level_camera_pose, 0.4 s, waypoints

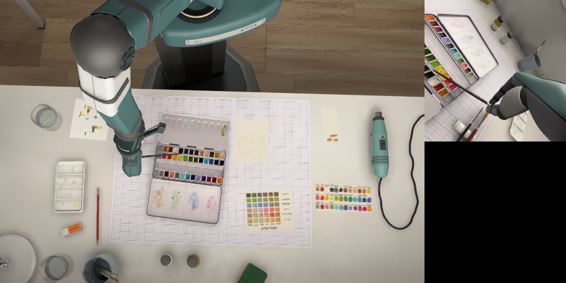R -231 1186 175, -19 93 30, -4 30 -95, 0, tips 15 38 124, 16 54 126, 6 44 73. Camera 2021, 0 98 19, 100 0 0
R442797294481593530496530405000t500500500i500500500m500500500

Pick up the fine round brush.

R442798292489597523478520405000t500502500i501498500
